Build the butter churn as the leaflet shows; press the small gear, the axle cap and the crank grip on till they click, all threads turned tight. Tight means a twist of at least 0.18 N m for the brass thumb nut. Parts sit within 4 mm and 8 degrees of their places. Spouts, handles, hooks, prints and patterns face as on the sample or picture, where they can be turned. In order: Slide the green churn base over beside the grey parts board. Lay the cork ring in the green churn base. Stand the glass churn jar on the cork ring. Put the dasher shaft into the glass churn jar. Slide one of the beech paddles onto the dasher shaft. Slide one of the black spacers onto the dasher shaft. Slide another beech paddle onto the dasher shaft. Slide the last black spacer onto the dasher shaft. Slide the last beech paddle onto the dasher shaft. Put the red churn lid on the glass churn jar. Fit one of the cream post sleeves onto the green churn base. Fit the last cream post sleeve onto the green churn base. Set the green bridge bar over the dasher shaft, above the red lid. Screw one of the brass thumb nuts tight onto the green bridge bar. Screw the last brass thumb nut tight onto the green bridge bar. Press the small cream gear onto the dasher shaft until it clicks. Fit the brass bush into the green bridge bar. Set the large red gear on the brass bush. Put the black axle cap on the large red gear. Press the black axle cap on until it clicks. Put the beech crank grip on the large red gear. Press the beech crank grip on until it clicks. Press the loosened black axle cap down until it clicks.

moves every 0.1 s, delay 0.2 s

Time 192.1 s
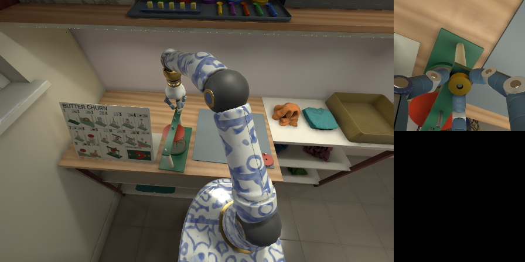C555 R483637384499600500600501498032t500476646i520512646m479512646e524555315

R501499500500447500500t500499500
R500500501500447500500
R500500500500448500500t500499500
R500500500500448500500
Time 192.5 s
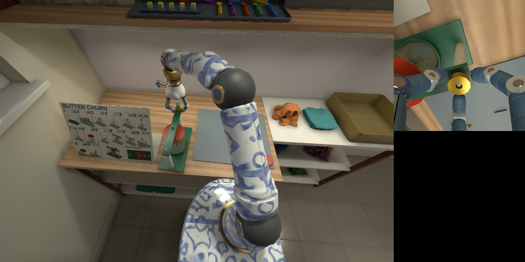C555 R483637384499600500570500572034t500475646i522513646m478512646e528556317

R500500500500447500500m499501500
R500500500500447500500
R501500500500447500500
R501500500500447500500e512505507
